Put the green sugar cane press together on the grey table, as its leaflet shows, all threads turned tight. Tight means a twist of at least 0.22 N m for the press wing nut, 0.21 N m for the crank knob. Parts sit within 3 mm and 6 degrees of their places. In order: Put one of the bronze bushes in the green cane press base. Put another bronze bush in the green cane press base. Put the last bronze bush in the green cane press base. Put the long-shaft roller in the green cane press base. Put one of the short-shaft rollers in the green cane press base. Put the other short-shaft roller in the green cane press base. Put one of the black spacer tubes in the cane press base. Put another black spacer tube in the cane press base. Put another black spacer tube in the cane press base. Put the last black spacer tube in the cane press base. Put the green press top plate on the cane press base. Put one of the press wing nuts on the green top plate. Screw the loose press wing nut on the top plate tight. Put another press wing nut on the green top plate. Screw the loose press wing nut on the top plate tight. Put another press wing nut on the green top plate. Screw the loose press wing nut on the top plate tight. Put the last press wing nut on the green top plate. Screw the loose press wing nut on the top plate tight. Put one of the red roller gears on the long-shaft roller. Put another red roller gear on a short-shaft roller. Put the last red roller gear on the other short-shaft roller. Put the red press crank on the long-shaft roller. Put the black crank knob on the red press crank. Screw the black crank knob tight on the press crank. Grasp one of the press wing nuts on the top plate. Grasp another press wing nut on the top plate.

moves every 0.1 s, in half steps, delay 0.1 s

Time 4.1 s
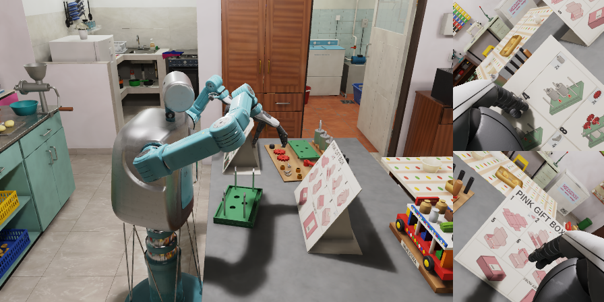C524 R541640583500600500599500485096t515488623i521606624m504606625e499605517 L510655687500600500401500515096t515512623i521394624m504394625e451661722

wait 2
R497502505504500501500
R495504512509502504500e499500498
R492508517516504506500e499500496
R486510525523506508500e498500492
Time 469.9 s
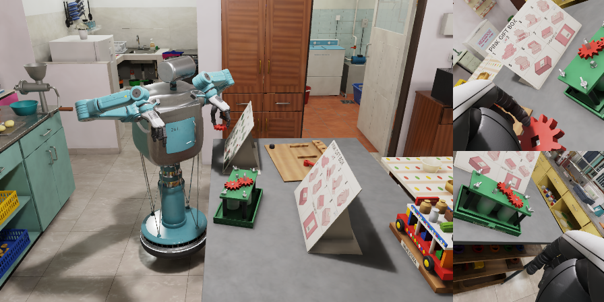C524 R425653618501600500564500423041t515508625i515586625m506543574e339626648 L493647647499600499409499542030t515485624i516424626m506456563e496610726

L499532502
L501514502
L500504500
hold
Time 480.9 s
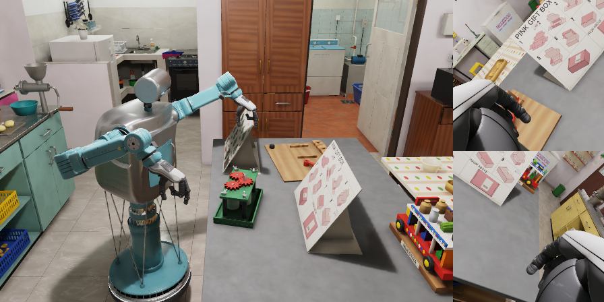C524 R456655503500600500594500465041t515508625i515586625m506543574e368634526 L524644651500600499404500527042t515492624i515414626m506456574e500620728

L527476607500514500500e466516586
L524478603500514500500
L521482590502512499500
L518488572502510499500
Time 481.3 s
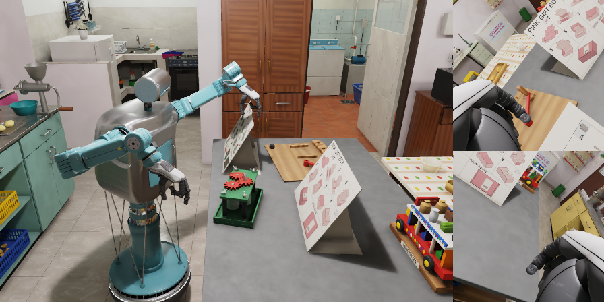C524 R456655503500600500594500465041t515508625i515586625m506543574e368633526 L530638675499600499407500537042t515492624i515414626m506456574e493625747

L513492548
L508494529500504500500
L504498513
L501500504
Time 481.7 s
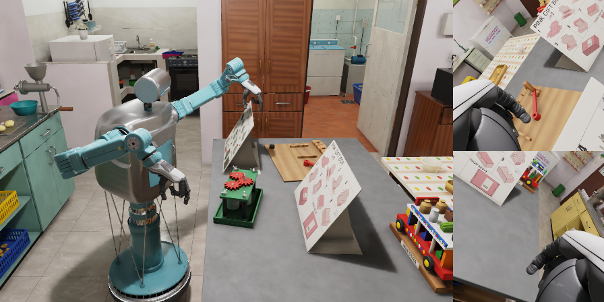C524 R456655503500600500594500465041t515508625i515586625m506543574e368633526 L533636686499600499409500542042t515492624i515414626m506456574e489628754

hold
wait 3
Rt500498500i501503501m500500504
Rt500492501i504509501m499505522
Rt500485500i505515500m499527543
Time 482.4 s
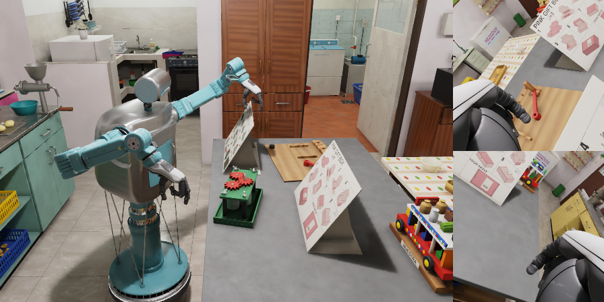C524 R456655503500600500594500465042t515508625i515586625m506543575e368633526 L533636687499600499409500542042t515492624i515414626m506456574e489628754

Rt500483498i506514499m500552545
Rt500488498m501553529
Rt500493498i504506498m501539509
Rm501519500
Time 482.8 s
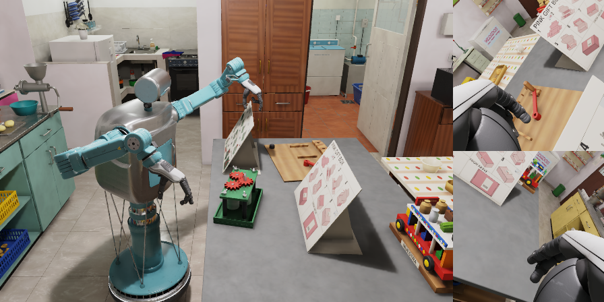C524 R456655503500600500594500465089t515491624i521603625m505587625e368633526 L533636687499600499409500542042t515492624i515414626m506456574e489628754

Ri502502499
hold
hold
Rm500501500
hold
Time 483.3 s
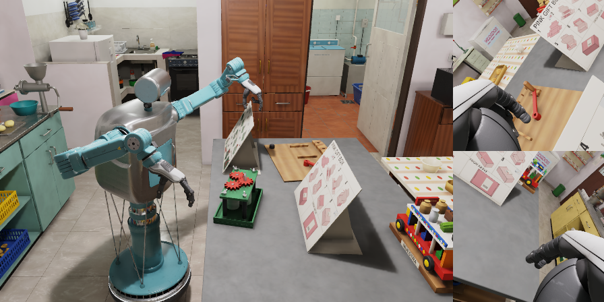C524 R456655503500600500594500465096t515488623i524601626m506606625e368633526 L533636687499600499409500542042t515492624i515414626m506456574e489628754

B500500502
B501501509
B503502518
B505502528
B507502536
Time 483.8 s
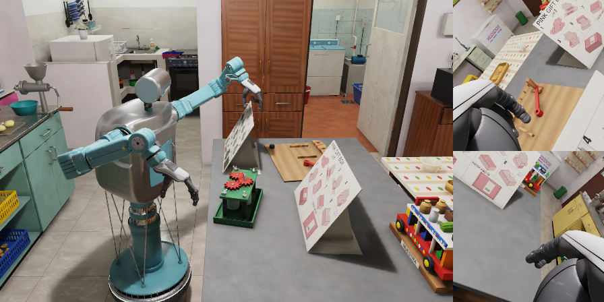C524 R461655505500600500595500467096t515488623i524601626m506606625e372633525 L533636691500600499408500540042t515492624i515414626m506456574e487628757

B508503544
B509504551
B510504558
B511504564
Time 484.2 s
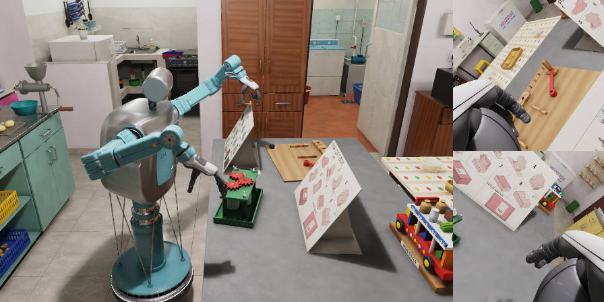C524 R485655516500600500598500480096t515488623i524601626m506606625e395633525 L531636710500600499404500527042t515492624i515414626m506456574e477628769

B512505569
B512506573
B513506576
B514506578
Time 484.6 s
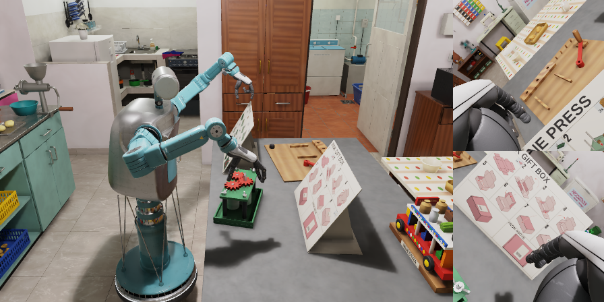C524 R520655540500600500600500501096t515488623i524601626m506606625e429633529 L524636740500600499400500506042t515492624i515414626m506456574e458628786

B514506579
B513506579
B513505577
B513505575
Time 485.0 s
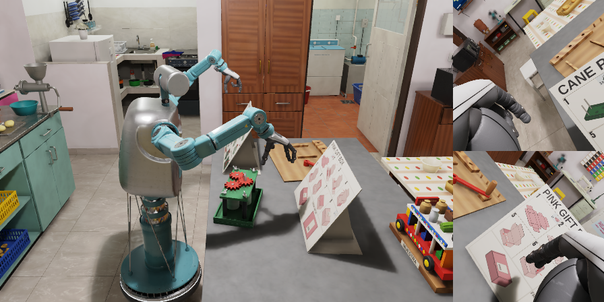C524 R553655577500600500597500526096t515488623i524601626m506606625e468633544 L508636771500600499402500482042t515492624i515414626m506456574e433628800

B512505572
B512505569
B511505564
B510505557
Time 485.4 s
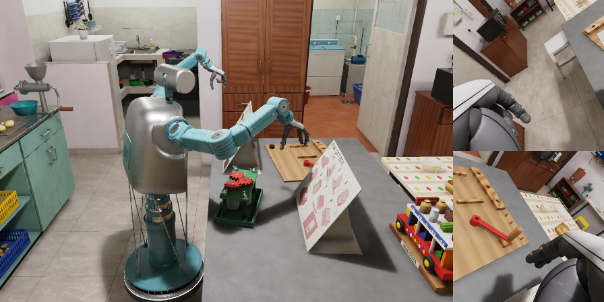C524 R574655617500600500588500547096t515488623i524601626m506606625e498633566 L486636796500600499408500460042t515492624i515414626m506456574e407628807

B509504550
B507503543
B506502535
B505501527
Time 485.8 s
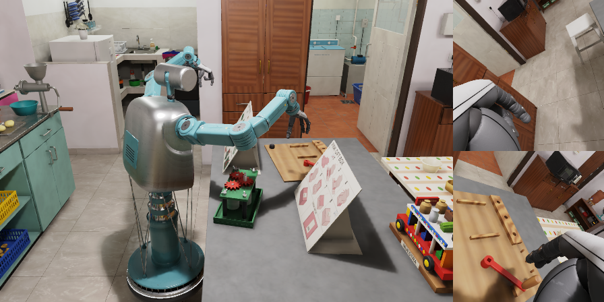C524 R583655648500600500579500561096t515488623i524601626m506606625e517633585 L468636811501600499416500446042t515492624i515414626m506456574e387628809

B503501518
B501501509
hold
hold
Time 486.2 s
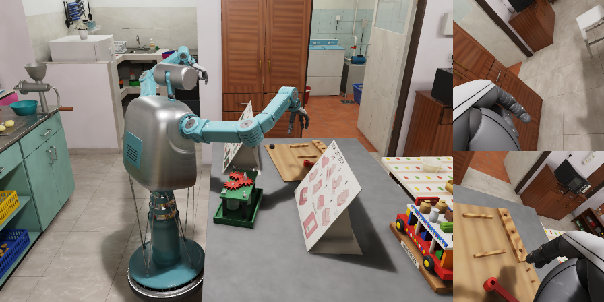C524 R585655660500600500576500565096t515488623i524601626m506606625e523633593 L460636815501600499419500441042t515492624i515414626m506456574e380628808

hold
hold
hold
hold
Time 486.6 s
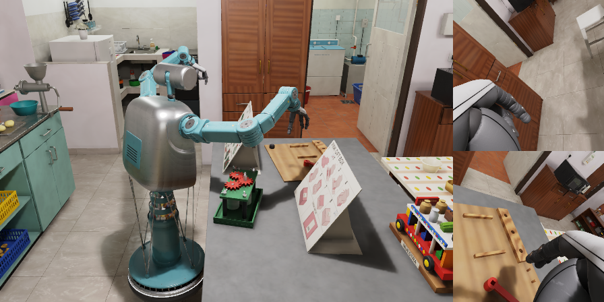C524 R585655659500600500576500565096t515488623i524601626m506606625e523633593 L460636815501600499419500441042t515492624i515414626m506456574e380628808

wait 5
R502502499
R513514501
R525532499
R542550501
